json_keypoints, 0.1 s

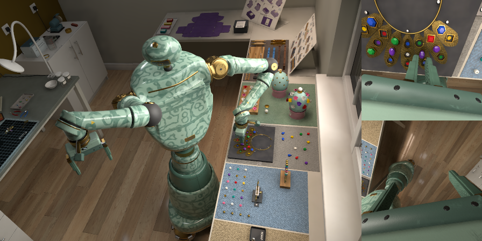R 362 -448 584, 0 0 -100, 0 -100 0, 110. L 161 303 60, -1 0 -100, 66 -75 0, 15. Base. Camera 1184 -343 1397, -70 21 -68, 43 89 -16
{"right": {"points": [362.0, -447.9, 704.5, 361.7, -382.9, 584.5, 361.8, -512.9, 584.5]}, "left": {"points": [162.2, 303.2, 180.3, 173.1, 289.9, 60.3, 149.7, 316.2, 60.4]}, "base": [0.0, 0.0, 0.000]}

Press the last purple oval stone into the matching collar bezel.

{"right": {"points": [361.9, -448.1, 704.5, 361.6, -383.1, 584.5, 361.7, -513.1, 584.5]}, "left": {"points": [162.1, 301.8, 173.0, 168.8, 294.7, 53.0, 155.4, 309.8, 53.0]}}
